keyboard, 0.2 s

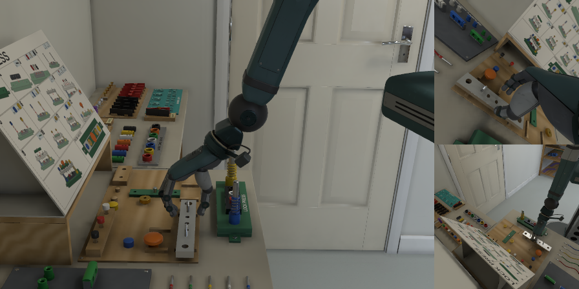R -48 501 897, -1 100 0, -100 -1 2, 40, tips 15 20 124, 24 74 126, 7 74 125. Base. Camera 558, 1 37 93, 100 -3 0

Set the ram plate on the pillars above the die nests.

> f16
